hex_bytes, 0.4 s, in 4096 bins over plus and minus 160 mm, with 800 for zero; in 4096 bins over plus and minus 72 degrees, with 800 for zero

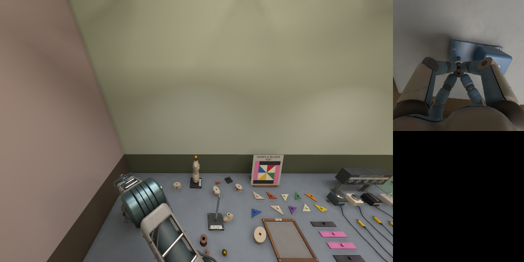R -321 769 383, 0 100 0, 80 0 -60, 19, tips 0 -19 157, 18 0 157, 0 19 157, -18 0 157. Base. Camera 868, 0 51 86, 100 0 0

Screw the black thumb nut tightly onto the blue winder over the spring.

7F97F77FF80380063CD108007A380387280081280085C80678E800812800800800
